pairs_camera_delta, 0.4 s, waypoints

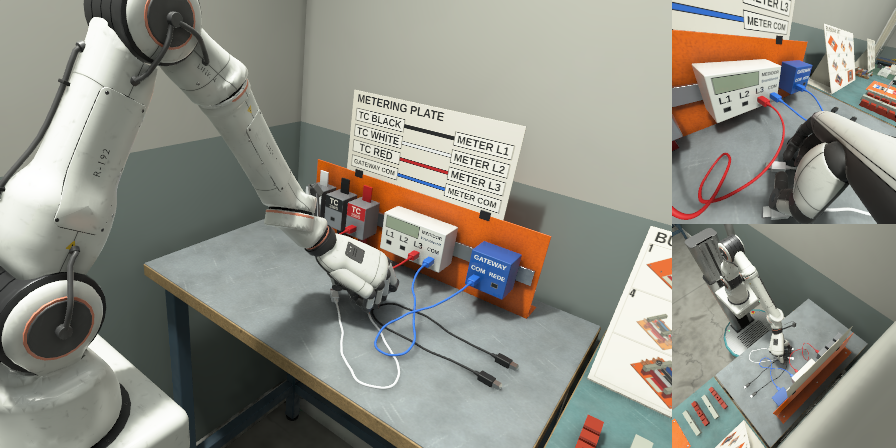R 56 152 1064, 1 66 75, 97 16 -16, 11, tips 24 44 155, 25 90 157, 8 62 106, -14 57 94, -31 56 85. Base. Camera 596, 8 -90 -42

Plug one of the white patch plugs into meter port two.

position x=+5 y=+4 z=+0 rotation rx=+0.3 ry=+0.8 rz=+0.7 grip=+1 thumb thumb_x=+0 thumb_y=+0 thumb_z=+0 index index_x=+0 index_y=+0 index_z=+0 middle middle_x=+0 middle_y=+0 middle_z=+0 ring ring_x=+0 ring_y=+0 ring_z=-1 little little_x=+0 little_y=+0 little_z=+0 | base forward=+0 left=+0 turn_left=+0.0
